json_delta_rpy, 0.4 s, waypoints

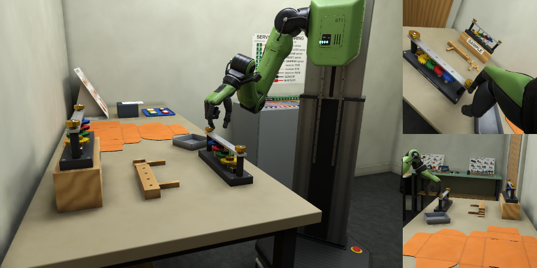R 467 -282 100, 0 0 -100, 86 -51 0, 21, tips 15 20 124, 15 67 124, 6 44 74, -10 40 66. Base. Camera 1329 148 312, -84 -48 -24, -50 87 0

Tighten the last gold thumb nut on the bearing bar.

{"arm": {"position": {"x": 6.7, "y": 11.1, "z": -1.0}, "rotation": {"roll": 0.0, "pitch": 0.1, "yaw": 2.9}, "grip": 0.28, "thumb": {"thumb_x": 0.0, "thumb_y": -0.1, "thumb_z": 0.0}, "index": {"index_x": -0.6, "index_y": 12.3, "index_z": 1.2}, "middle": {"middle_x": 0.4, "middle_y": -0.1, "middle_z": -0.6}, "ring": {"ring_x": 0.0, "ring_y": 0.0, "ring_z": 0.1}}, "base": {"forward": -0.1, "left": 0.0, "turn_left": -0.1}}
